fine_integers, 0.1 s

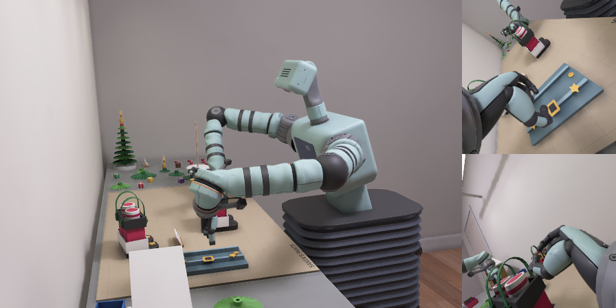R 524 -1 154, 4 100 2, 92 -4 40, 3, tips 15 29 90, 15 51 92, 5 37 62. L 563 374 77, 0 0 -100, -1 100 0, 18, tips 14 -18 90, 14 -61 91, 5 -37 62. Base. Camera 738 1494 539, -20 -96 -20, -98 22 -3
52413,-118,15375,-10118,-14748,-15408,260,1456,2855,9027,1513,5073,9165,543,3678,6203,56290,37448,7744,225,-31373,-66,1765,1410,-1841,9036,1381,-6076,9112,501,-3656,6205,0,0,0

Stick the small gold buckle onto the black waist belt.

52408,-124,15383,-10117,-14748,-15410,249,1481,2875,9015,1488,5003,9150,539,3610,6122,56452,37415,7158,224,-31372,-67,1866,1361,-1679,9036,1318,-6228,9107,527,-3678,6132,-8,-12,3
